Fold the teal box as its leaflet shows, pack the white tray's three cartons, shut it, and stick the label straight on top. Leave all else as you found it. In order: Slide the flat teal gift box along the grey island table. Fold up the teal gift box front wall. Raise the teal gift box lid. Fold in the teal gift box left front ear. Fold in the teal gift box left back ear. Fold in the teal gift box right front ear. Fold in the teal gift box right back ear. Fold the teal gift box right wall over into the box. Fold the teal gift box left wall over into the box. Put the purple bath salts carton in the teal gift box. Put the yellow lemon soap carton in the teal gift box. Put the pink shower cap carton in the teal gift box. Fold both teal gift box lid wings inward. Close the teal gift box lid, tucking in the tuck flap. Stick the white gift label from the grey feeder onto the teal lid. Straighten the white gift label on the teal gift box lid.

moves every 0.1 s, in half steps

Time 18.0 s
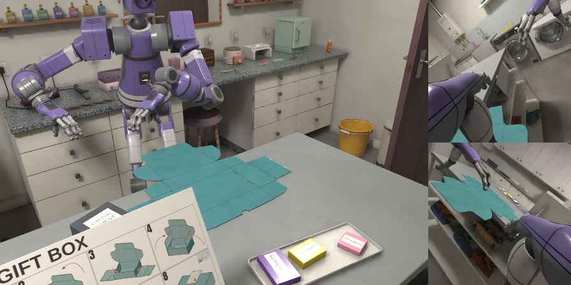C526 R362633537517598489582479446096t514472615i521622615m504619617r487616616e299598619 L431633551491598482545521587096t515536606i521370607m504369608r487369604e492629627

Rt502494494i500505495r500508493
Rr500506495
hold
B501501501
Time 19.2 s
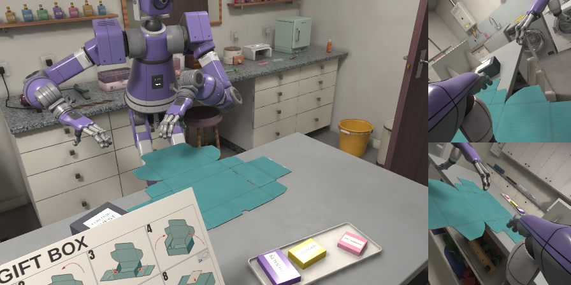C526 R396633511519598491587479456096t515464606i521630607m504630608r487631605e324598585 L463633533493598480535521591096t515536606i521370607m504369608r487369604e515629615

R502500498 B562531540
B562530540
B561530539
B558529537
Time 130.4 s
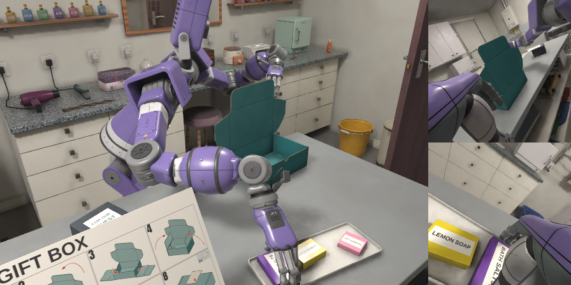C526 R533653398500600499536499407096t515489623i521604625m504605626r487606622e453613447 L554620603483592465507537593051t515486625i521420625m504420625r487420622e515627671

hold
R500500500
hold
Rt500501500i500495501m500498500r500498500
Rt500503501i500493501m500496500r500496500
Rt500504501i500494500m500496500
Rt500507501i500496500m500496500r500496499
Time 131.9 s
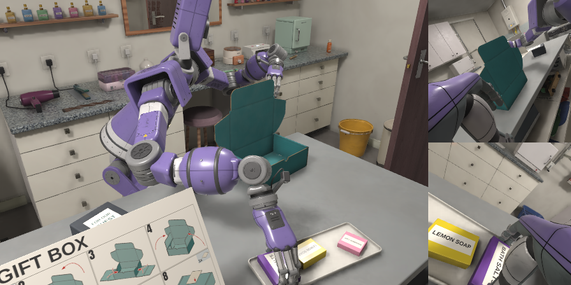C526 R533653398500600499536499407088t516495625i521597626m504598625r487597621e453613447 L554620603483592465507537593051t515486625i521420625m504420625r487420622e515627671

R500502500502500500500
Rr500496501
R500502500
hold
R500500500
R500494500r501497500
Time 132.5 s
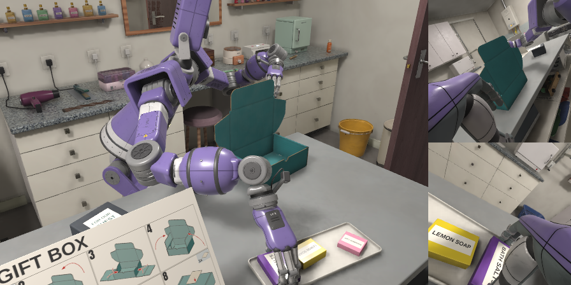C526 R533653398500600500536500407088t515495625i521597626m504598625r487596622e453613447 L554620603483592465507537593051t515486625i521420625m504420625r487420622e515627671

R500484500
R500470500
R500462500
R500464500
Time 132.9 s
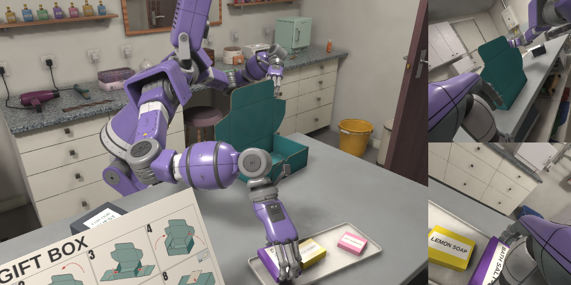C526 R533647398500600500536500407088t515495625i521597626m504598625r488596622e454611447 L554620603483592465507537593051t515486625i521420625m504420625r487420622e515627671

R500472500
R500486500
hold
hold
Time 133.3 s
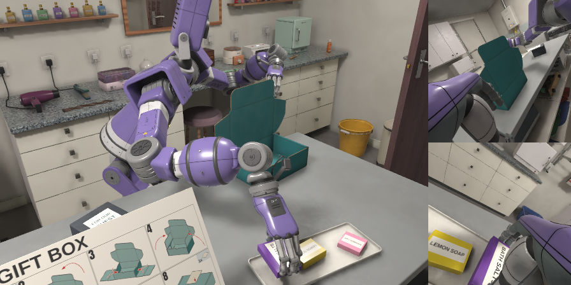C526 R533645398500600500536500407088t515495625i521597626m504598625r488596622e454610446 L554620603483592465507537593051t515486625i521420625m504420625r487420622e515627671

R502482508500496502500
R504466522500488500500
R505462542500476500500
R505474562500466500500
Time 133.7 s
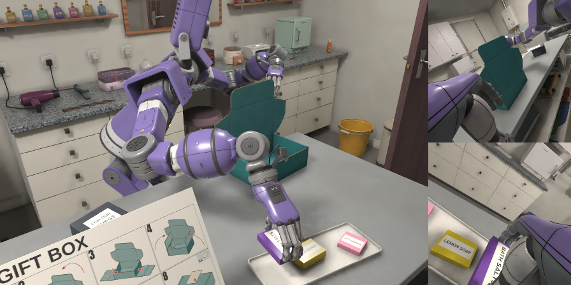C526 R534639404500600500547500412088t515495625i521597626m504598625r488596622e452607446 L554620603483592465507537593051t515486625i521420625m504420625r487420622e515627671

R507480572500462500500
R509480576502460500500e474490500
R509482576502460500500e486518504
R507488572502462500500
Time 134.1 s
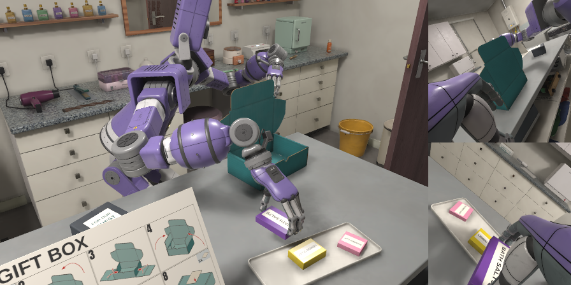C526 R536635419500600500570500429088t515495625i521597626m504598625r488596622e446605446 L554620603482592465507537593051t515486625i521420625m504420625r487420622e515627671

R507492572500462500500
R507494572500462500500
R509494572502462500500
R509494572502462500500
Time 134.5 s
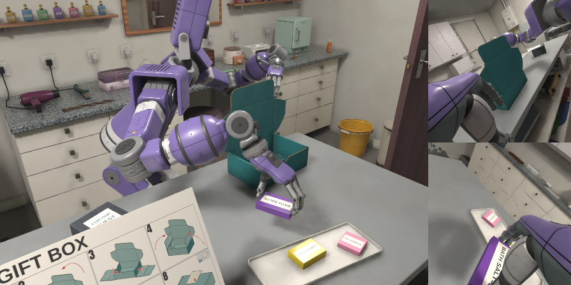C526 R537634434500600500587500450088t515495625i521597626m504598625r488596622e445609447 L554620603483592465507537593051t515486625i521420625m504420625r487420622e515627671

R509494574502460500500
R507496574500460500500
R507496572500462500500
R507496570502462502500
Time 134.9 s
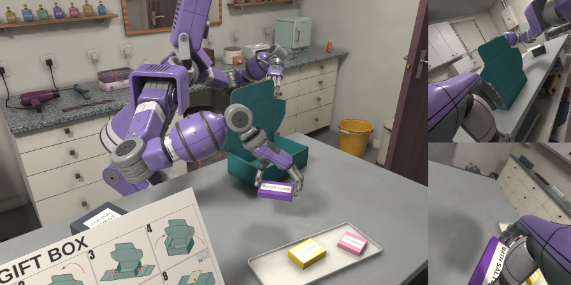C526 R538633450500600500597500477088t515495625i521597626m504598625r488596622e445610447 L554620603483592465507537593051t515486625i521420625m504420625r487420622e515627671

R507494570502462500500
R507494572500462500500
R507494574500460500500
R509492572502460500500
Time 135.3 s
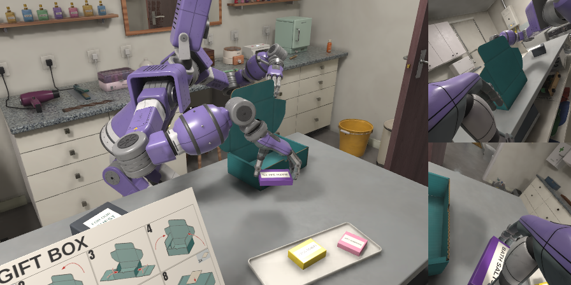C526 R540632465499600499600501506088t515495625i521597626m504598625r488596622e446605446 L554620603483592465507537593051t515486625i521420625m504420625r487420622e515627671

R509494570502462500500
R509494570502462500500
R509496578500460500500
R511496584500462500500t500511501r499497500
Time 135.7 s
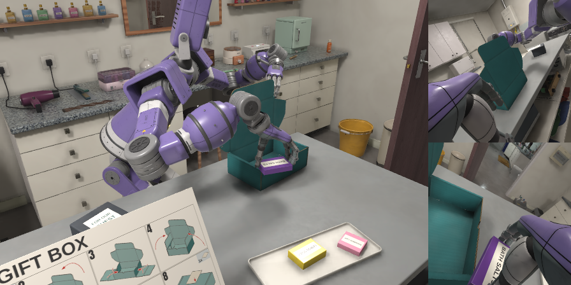C526 R541631481499600499594501533088t515495625i521597626m504598625r488596622e454608446 L554620603483592465507537593051t515486625i521420625m504420625r487420622e515627671

R513498596502466500500
R513500608502470500500
R513500608500472500500
R513500606500472500500r501496501
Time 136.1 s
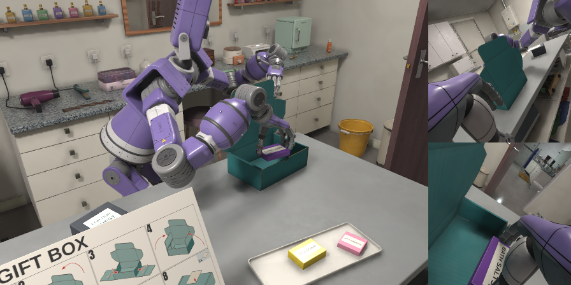C526 R543631500499600499586501551088t516495624i521597626m504598625r487596621e470618451 L554620603483592465507537593051t515486625i521420625m504420625r487420622e515627671

R511500590502478500500
R507502566502484500500
R503500538r500497500
R502500512500496500500
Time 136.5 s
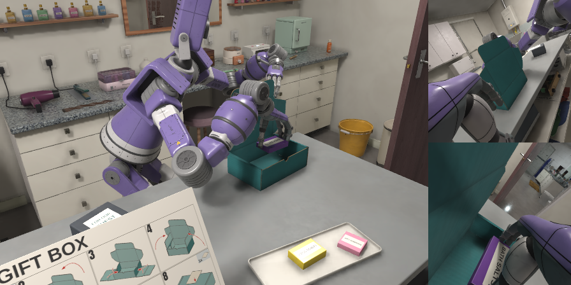C526 R545631515499600500579501561088t516495624i521597626m504598625r487596622e481622456 L554620603483592465507537593051t515486625i521420625m504420625r487420622e515627671

R500500500
hold
R500502500
R500516500
R500534500
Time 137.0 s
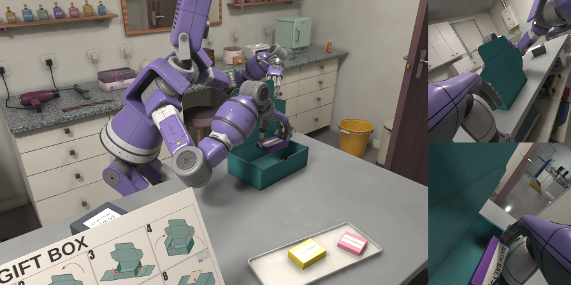C526 R545632515499600500579501562088t516495624i521597626m504598625r487596622e481622456 L554620603483592465507537593051t515486625i521420625m504420625r487420622e515627671

R500556498
R500568500
R500576500
R500572500500500498500
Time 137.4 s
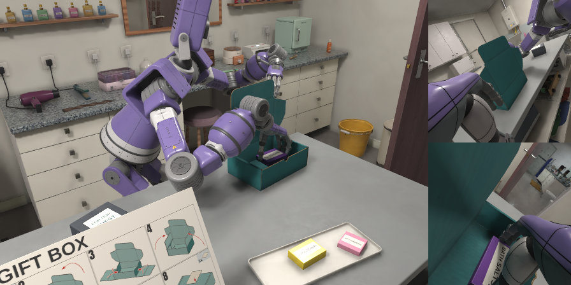C526 R545646515499600500579501562088t516495624i521597626m504598625r487596622e475627456 L554620603483592465507537593051t515486625i521420625m504420625r487420622e515627671

R500552500
R500530500
R500512500
hold
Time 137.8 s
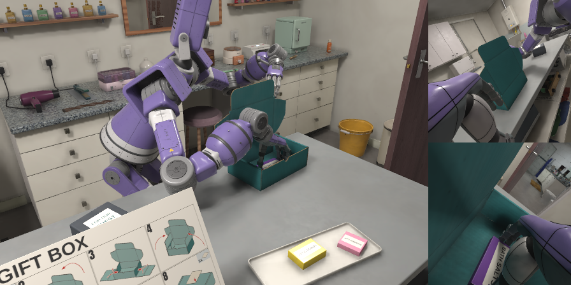C526 R545653515500600500579501562088t516495624i521597626m504598625r487596622e471630457 L554620603483592465507537593051t515486625i521420625m504420625r487420622e515627671

hold
R500502500t499505501i500497500m500499500r500498500
Rt500499500i500499500m500499500r500500501
Ri500501500m500501500r500501500
Rt500499500i500502500m500502500r500502500
Rt500499500i500503500m500503500r500503500
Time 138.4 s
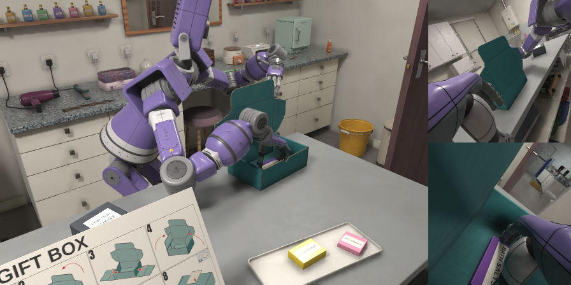C526 R545654515500600500579500562093t516492624i521600625m504599625r487599622e471630457 L554620603483592465507537593051t515486625i521420625m504420625r487420622e515627671

Rt500498500i500503500m500503500r500503500
Rt500496499i500505499m500506500r500507500
Rt500497499
Rt500499500
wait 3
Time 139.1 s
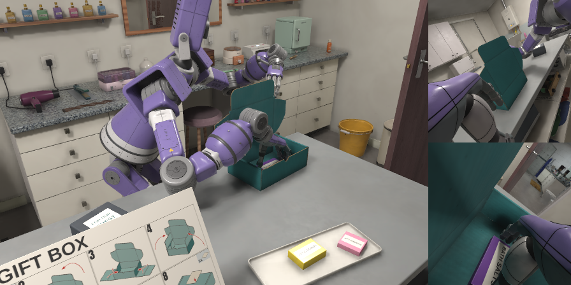C526 R545654515500600500579501561096t515489623i521604624m504605625r487605622e471630457 L554620603483592465507537593051t515486625i521420625m504420625r487420622e515627671

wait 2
R500486500
R500462500
R500432498
R500408500
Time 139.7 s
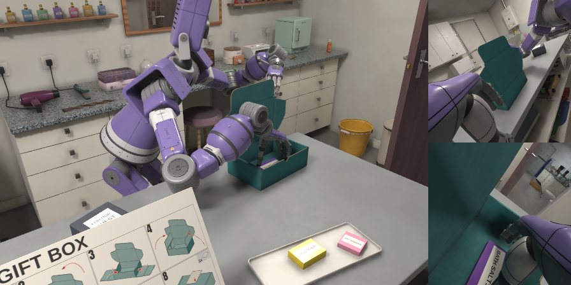C526 R545646514500600500579500561096t515489623i521604624m504605625r487605622e474627456 L554620603483592465507537593051t515486625i521420625m504420625r487420622e515627671

R500410480500506500500
R503432444500516500500
R503462410500526500500
R503482396500530500500
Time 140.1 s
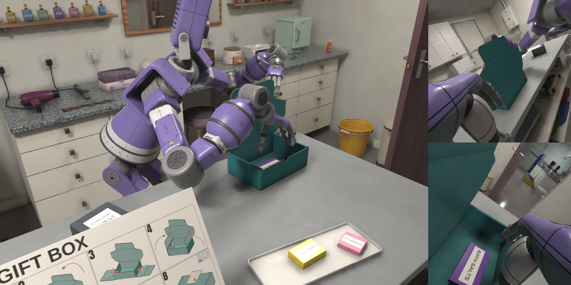C526 R545632507500600500583500555096t515489623i521604624m504605625r487605622e474620453 L554620603483592465507537593051t515486625i521420625m504420625r487420622e515627671

R506494390500534500500
R505498392500534500500
R505500398500536500500
R505504408500538500500
